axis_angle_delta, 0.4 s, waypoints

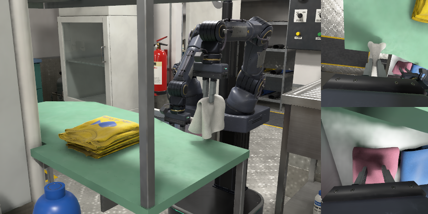R 442 57 760, 0 -1 -100, 3 -100 1, 42. L 595 316 1008, 5 0 -100, 3 -100 0, 12. Base. Camera 1520 923 1267, -72 -64 -26, -67 75 0

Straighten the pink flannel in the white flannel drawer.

right position: -0.2 1.3 1.4; rotation: -0.57 -0.01 -0.82 1.9
left position: 0.0 0.0 0.0; gripper: 0.6
base: 0.0 0.0 0.0
